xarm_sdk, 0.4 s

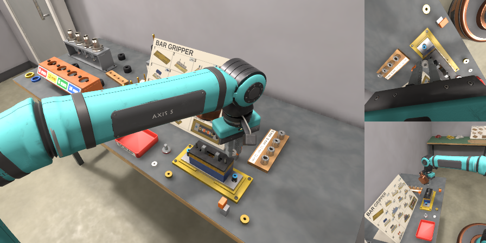R 527 -389 144, 0 0 -100, -69 72 0, 17. Camera 90 -457 666, 66 32 -68, 37 -93 -9
arm.set_servo_cartesian([526.8, -389.0, 144.0, 180.0, 0.3, -136.2])
arm.set_gripper_position(133)

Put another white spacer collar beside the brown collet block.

arm.set_servo_cartesian([559.9, -478.6, 116.5, 179.9, -0.1, -129.8])
arm.set_gripper_position(0)
